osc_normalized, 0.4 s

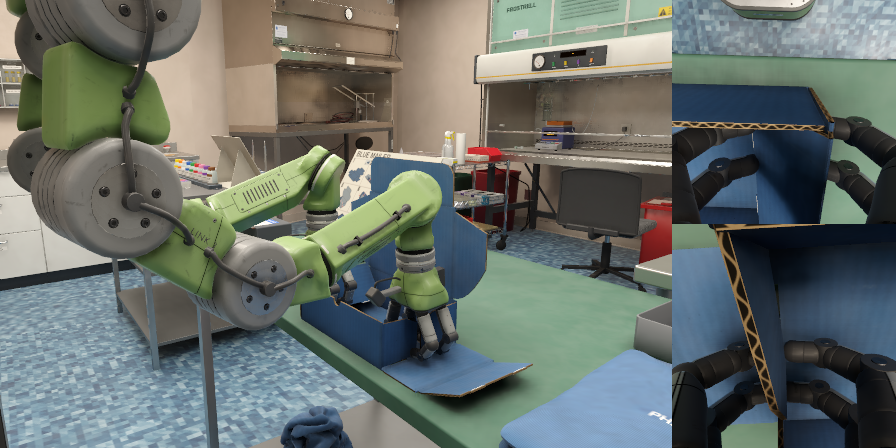R 509 -117 1, 9 0 -100, 1 100 0, 0, tips 18 -8 129, 18 7 129, -18 5 129, -18 -10 130. L 460 98 27, 0 -2 -100, -1 100 -2, 42, tips 19 30 132, 18 -28 132, -18 -28 131, -18 29 132. Base. Camera -12 -693 383, 52 83 -21, 84 -54 -1

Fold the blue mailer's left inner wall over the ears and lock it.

[0.000, 0.002, 0.000, 0.000, 0.000, 0.000, 1.00, 0.000, 0.000, 0.000, 0.000, 0.000, 0.000, 0.000, 0.000, 0.000, 0.000, 0.000, 0.000, -0.002, 0.031, -0.071, -0.116, -0.002, -0.009, 0.79, 0.000, -0.039, -0.017, 0.000, 0.050, -0.009, 0.000, 0.055, -0.008, 0.000, -0.040, -0.011, 0.000, 0.000, 0.000]
